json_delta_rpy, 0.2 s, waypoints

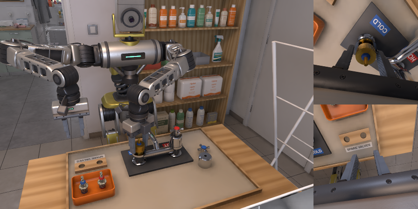R 427 -301 995, 0 0 -100, -1 -100 0, 36. L 490 -87 929, 0 0 -100, -45 89 0, 53. Base. Camera 1138 -274 1437, -84 33 -44, 35 94 2

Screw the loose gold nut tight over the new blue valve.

{"right": {"position": {"x": -0.3, "y": 0.1, "z": 0.1}}, "left": {"position": {"x": -0.3, "y": -0.1, "z": 0.0}, "rotation": {"roll": 0.0, "pitch": 0.0, "yaw": 26.7}}, "base": {"forward": -0.2, "left": 0.0, "turn_left": 0.0}}
